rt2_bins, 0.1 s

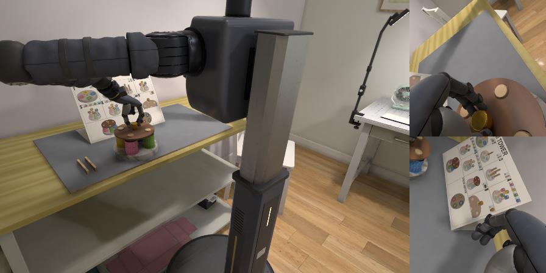R 494 -197 248, 0 0 -100, 52 86 0, 54, tips 15 12 125, 24 81 125, 7 82 126, -10 40 66, -22 40 59. L 382 190 133, 0 0 -100, -17 99 0, 23, tips 15 -28 124, 24 -66 126, 7 -66 125, -10 -40 60, -21 -40 54. Base. Camera -491 569 550, 67 -59 -45, -64 -77 4

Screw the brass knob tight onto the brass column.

0 128 128 128 128 128 128 110 128 128 128 128 128 128 128 128 128 128 128 128 128 128 128 128 128 128 128 128 92 235 128 128 128 128 128 128 128 128 128 128 128 128 128 128 128 128 128 128
